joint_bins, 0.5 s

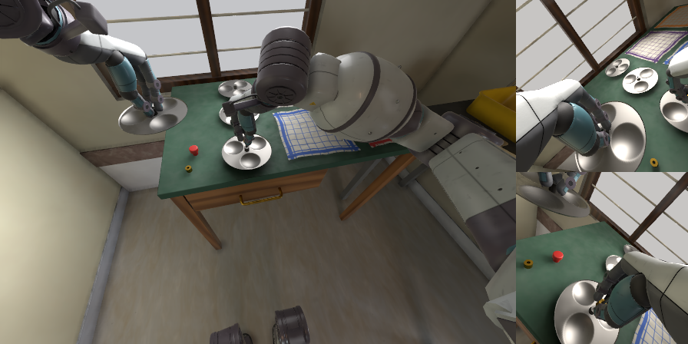R joints 97 45 -57 134 -130 95 -122, 623 -73 881, 0 0 -100, 96 26 0, 6, tips 22 46 153, 34 70 154, 9 73 155. L joints 115 54 -61 127 67 -88 53, 662 145 991, 0 0 -100, -96 26 0, 2, tips 22 -46 153, 34 -69 155, 9 -69 154. Torso joints 289. Base. Head -14 54. Camera 247 -17 1228, 57 -14 -81, -24 -97 0

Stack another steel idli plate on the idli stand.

124 129 125 128 123 125 128 0 128 128 128 128 128 128 128 128 128 128 128 128 128 128 128 128 0 128 128 128 128 128 128 128 128 128 128 128 128 128 128 128
